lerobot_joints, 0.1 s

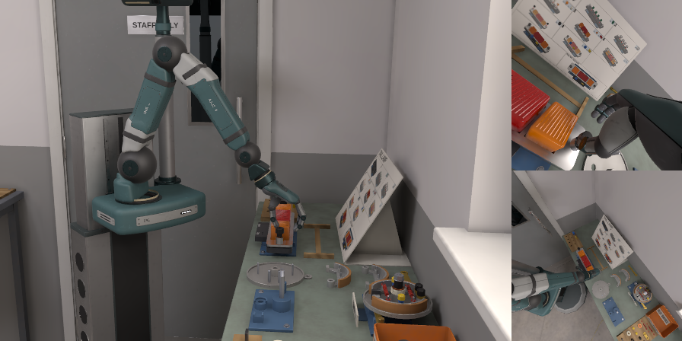R joints -40 13 135 -4 0, 392 294 85, -1 -1 -100, 77 63 -1, 43, tips 23 20 123, 24 77 125, 6 77 126. Torso joints 645. Base. Camera 1561 -792 627, -75 62 -23, 64 77 1
{"j1.pos": -39.6, "j2.pos": 12.7, "j3.pos": 134.7, "j4.pos": -3.6, "j5.pos": 0.3, "grip.pos": 44, "thumb_x.pos": 23.1, "thumb_y.pos": 19.5, "thumb_z.pos": 123.2, "index_x.pos": 24.0, "index_y.pos": 77.3, "index_z.pos": 125.3, "middle_x.pos": 6.0, "middle_y.pos": 77.0, "middle_z.pos": 125.7, "t1.pos": 644.5, "forward.pos": 0.0, "left.pos": 0.0, "turn_left.pos": 0.0}

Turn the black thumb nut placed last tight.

{"j1.pos": -41.2, "j2.pos": 14.7, "j3.pos": 133.7, "j4.pos": -5.2, "j5.pos": 0.1, "grip.pos": 40, "thumb_x.pos": 23.7, "thumb_y.pos": 23.6, "thumb_z.pos": 123.3, "index_x.pos": 24.0, "index_y.pos": 77.2, "index_z.pos": 125.3, "middle_x.pos": 6.0, "middle_y.pos": 76.9, "middle_z.pos": 125.7, "t1.pos": 644.0, "forward.pos": -0.3, "left.pos": 0.0, "turn_left.pos": 0.0}
